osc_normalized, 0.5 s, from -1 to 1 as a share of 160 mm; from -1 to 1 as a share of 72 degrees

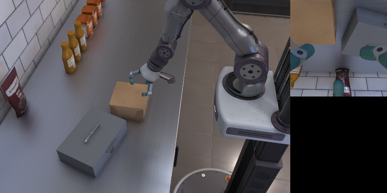R 426 -34 243, 40 -4 -92, 49 85 18, 61, tips 0 -40 121, 31 18 119, -31 18 119. Camera 261 799 1084, 12 -68 -73, -99 -17 0

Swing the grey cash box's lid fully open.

[0.223, 0.521, -0.417, 0.210, -0.153, -0.193, -0.02, 0.000, -0.013, -0.032, 0.059, 0.037, 0.011, -0.060, 0.037, 0.011]
